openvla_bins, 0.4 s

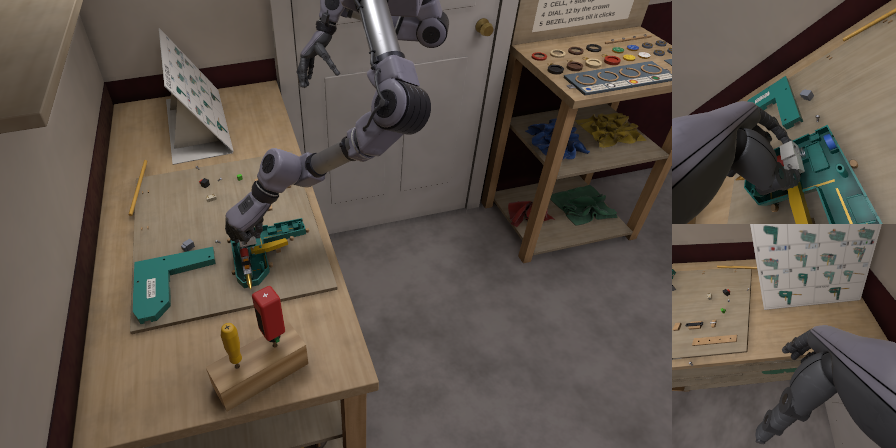R -50 -454 1664, 29 94 18, -89 20 40, 96, tips 15 -12 123, 26 105 124, 5 106 125, -16 106 122, -40 102 103. L -221 33 1325, 3 71 70, 91 -31 27, 21, tips 15 -21 125, 23 -70 126, 5 -45 63, -12 -43 56, -28 -40 51. Base. Camera 1846, -4 -73 -68

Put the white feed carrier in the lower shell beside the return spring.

128 128 128 128 128 128 255 128 128 128 128 128 128 128 128 128 128 128 128 128 128 128 121 118 144 128 128 128 16 128 128 128 128 128 128 128 128 128 128 128 128 128 128 128 128 128 128
